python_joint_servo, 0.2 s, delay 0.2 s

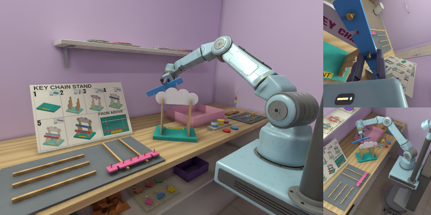R joints 21 54 33 71 -11 126 -51, 580 101 1056, -58 75 -31, 19 50 85, 29. Torso joints 508. Base. Camera -99 691 1151, 74 -62 -24, -64 -77 3
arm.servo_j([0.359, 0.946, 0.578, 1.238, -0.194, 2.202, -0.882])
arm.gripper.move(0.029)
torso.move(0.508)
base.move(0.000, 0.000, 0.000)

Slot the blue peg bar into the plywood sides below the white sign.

arm.servo_j([0.562, 1.176, 0.823, 1.374, -0.400, 2.280, -1.354])
arm.gripper.move(0.001)
